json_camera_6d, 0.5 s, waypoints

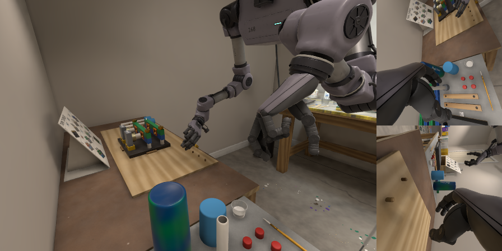R -18 96 870, -69 71 -13, 27 9 -96, 41, tips 15 19 124, 23 75 125, 5 75 125, -11 40 66, -27 38 59. L 192 48 348, 21 98 -3, 85 -20 -49, 65, tips 15 -7 125, 24 -86 125, 5 -87 125, -11 -40 66, -27 -37 60. Base. Camera 466, -5 -95 -32
{"right": {"position": [-0.018, 0.096, 0.870], "rotation": [0.669, 0.697, 0.258, 0.274, 0.092, -0.957], "gripper": 0.041, "thumb": [0.015, 0.019, 0.124], "index": [0.023, 0.075, 0.125], "middle": [0.005, 0.075, 0.125], "ring": [-0.011, 0.040, 0.066], "little": [-0.027, 0.038, 0.059]}, "left": {"position": [0.192, 0.048, 0.348], "rotation": [0.483, -0.081, 0.872, 0.849, -0.199, -0.489], "gripper": 0.065, "thumb": [0.015, -0.007, 0.125], "index": [0.024, -0.086, 0.125], "middle": [0.005, -0.087, 0.125], "ring": [-0.011, -0.040, 0.066], "little": [-0.027, -0.037, 0.060]}, "base": [0.000, 0.000, 0.000]}

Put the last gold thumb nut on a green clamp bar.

{"right": {"position": [-0.003, 0.121, 0.870], "rotation": [0.607, 0.695, 0.385, 0.424, 0.127, -0.897], "gripper": 0.041, "thumb": [0.015, 0.019, 0.124], "index": [0.023, 0.074, 0.125], "middle": [0.005, 0.075, 0.125], "ring": [-0.012, 0.040, 0.065], "little": [-0.027, 0.038, 0.059]}, "left": {"position": [0.191, 0.048, 0.348], "rotation": [0.481, -0.081, 0.873, 0.849, -0.207, -0.487], "gripper": 0.065, "thumb": [0.015, -0.007, 0.124], "index": [0.024, -0.086, 0.126], "middle": [0.005, -0.088, 0.125], "ring": [-0.011, -0.040, 0.065], "little": [-0.027, -0.038, 0.060]}, "base": [0.000, 0.000, 0.000]}
